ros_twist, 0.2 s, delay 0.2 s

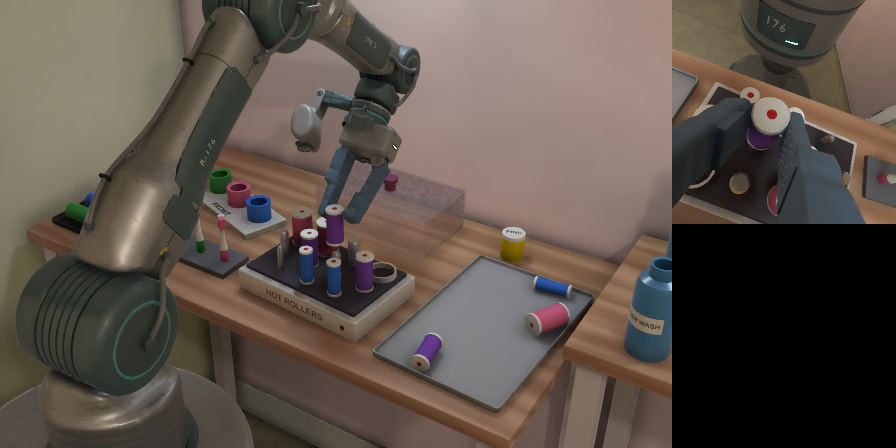R 502 60 157, -71 -5 -71, -10 99 4, 27. Base. Camera -367 -624 780, 68 53 -51, 60 -80 -2

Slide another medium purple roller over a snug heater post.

twist: {linear: {x: 0.000, y: 0.001, z: -0.033}, angular: {x: 0.02, y: 0.00, z: 0.00}}
gripper: {position: 0.000}
cmd_vel: {linear: {x: 0.000, y: 0.000}, angular: {z: 0.00}}
